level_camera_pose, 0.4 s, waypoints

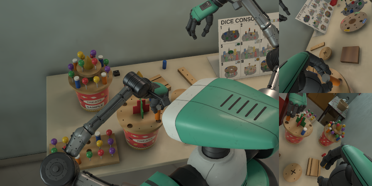R 231 769 1030, 1 100 0, -98 1 -21, 22, tips 15 28 125, 24 65 126, 7 65 126, -10 40 66, -22 40 59. L 64 886 750, 0 100 -1, -63 -1 -78, 12, tips 15 -32 124, 24 -60 125, 6 -60 125, -10 -43 56, -22 -42 51. Base. Camera 1126, 0 73 68, 100 0 0
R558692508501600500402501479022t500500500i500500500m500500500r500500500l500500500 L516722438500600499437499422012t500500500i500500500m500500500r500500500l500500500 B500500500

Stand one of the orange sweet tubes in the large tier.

R558692507l501500500 L517723438500600500437500423000t502488497i499507498m500506497
